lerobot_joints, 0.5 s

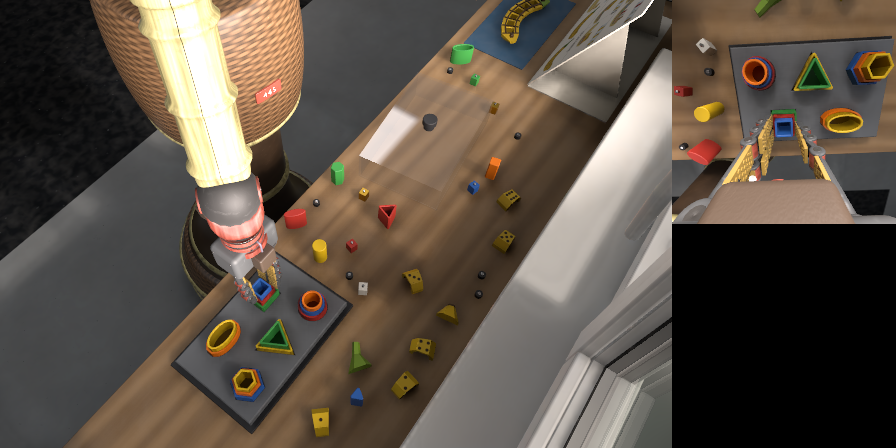R joints 30 34 44 88 0 15 -40, 465 -250 829, 0 0 -100, 17 -99 0, 35. Torso joints 372. Base. Camera 859 -409 1684, -39 34 -85, 68 74 -2
{"j1.pos": 30.0, "j2.pos": 33.7, "j3.pos": 43.6, "j4.pos": 87.8, "j5.pos": 0.2, "j6.pos": 14.8, "j7.pos": -40.0, "grip.pos": 27, "t1.pos": 372.3, "forward.pos": 0.0, "left.pos": 0.0, "turn_left.pos": 0.0}

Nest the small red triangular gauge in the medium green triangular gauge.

{"j1.pos": 29.0, "j2.pos": 31.2, "j3.pos": 43.5, "j4.pos": 89.7, "j5.pos": 0.2, "j6.pos": 15.6, "j7.pos": -40.2, "grip.pos": 29, "t1.pos": 372.3, "forward.pos": 0.0, "left.pos": 0.0, "turn_left.pos": 0.0}
